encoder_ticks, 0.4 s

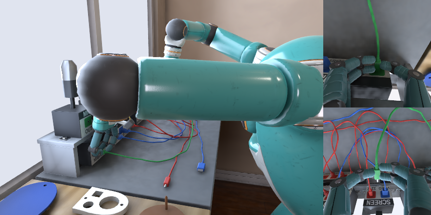R joints 131 74 -78 124 102 -88 -12, 449 -150 155, 19 0 -98, -1 100 0, 7, tips 0 -13 129, 12 12 130, -12 12 131. L joints 114 59 -79 101 84 -78 -22, 568 118 31, 20 -4 -98, 2 100 -3, 7, tips 0 13 130, 12 -11 129, -12 -11 131. Torso joints 358. Base. Camera 223 677 346, 27 -92 -27, -96 -27 -1
3541,2894,1158,3454,3211,1051,1913,7,0,-13,129,12,12,130,-12,12,131,3341,2720,1145,3193,3008,1160,1793,7,0,13,130,12,-11,129,-12,-11,131,358,0,0,2048

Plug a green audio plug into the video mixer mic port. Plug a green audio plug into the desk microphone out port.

3541,2894,1158,3453,3211,1051,1913,0,0,8,114,12,-6,118,-12,-7,120,3341,2720,1146,3192,3007,1160,1794,12,0,16,130,12,-14,130,-12,-14,131,358,0,0,2048
